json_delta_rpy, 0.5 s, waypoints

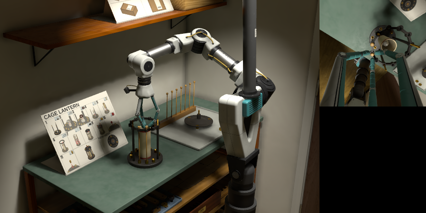R 446 128 222, -2 -1 -100, 6 -100 1, 19, tips 0 -17 199, 13 7 199, -14 7 199. Base. Camera -777 1592 1108, 57 -73 -38, -79 -61 0

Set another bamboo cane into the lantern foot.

{"arm": {"position": {"x": 80.1, "y": -168.8, "z": 33.1}, "rotation": {"roll": 0.0, "pitch": -0.4, "yaw": 1.3}, "grip": 0.13, "thumb": {"thumb_x": 0.0, "thumb_y": -1.2, "thumb_z": 0.3}, "index": {"index_x": 2.6, "index_y": 1.3, "index_z": -0.1}, "middle": {"middle_x": -1.4, "middle_y": 1.2, "middle_z": -0.1}}, "base": {"forward": 0.0, "left": 0.1, "turn_left": 0.0}}
